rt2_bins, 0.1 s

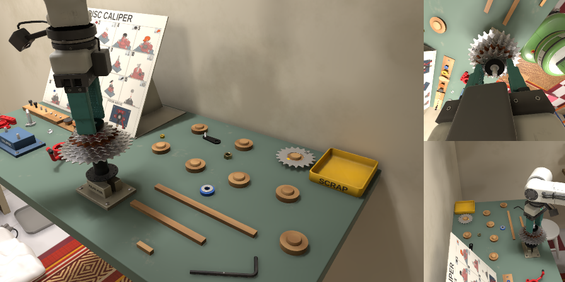R 580 206 154, 0 0 -100, -67 -74 0, 49. Base. Camera 363 -317 395, 60 63 -48, 71 -70 -2

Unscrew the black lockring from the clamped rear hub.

0 128 129 128 128 128 84 123 128 128 128
